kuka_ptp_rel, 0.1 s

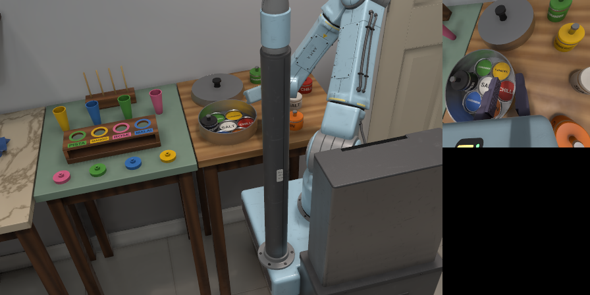R joints 40 40 55 144 27 -50 152, 511 70 962, 76 27 -60, 32 -95 -3, 28. Torso joints 535. Base. Camera -740 396 1798, 77 -12 -63, -21 -97 -8

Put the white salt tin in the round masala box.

PTP_REL {A1 -0.33, A2 -2.40, A3 -1.89, A4 -1.65, A5 1.89, A6 6.07, A7 -3.10}
